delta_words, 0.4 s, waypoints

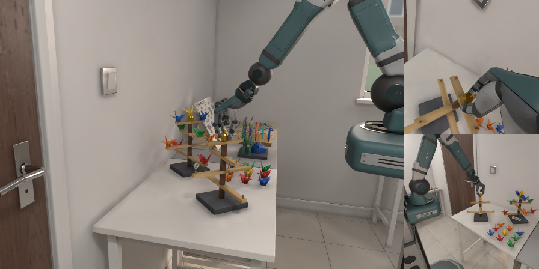R 85 246 1044, 1 100 -7, -87 5 49, 14, tips 16 26 124, 15 65 125, 6 45 63. Base. Camera 506, 1 23 97, 100 -3 0

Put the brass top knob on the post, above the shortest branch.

R right 0 tipaway 0 open 11t500493500i500509500m500499506 B500500500
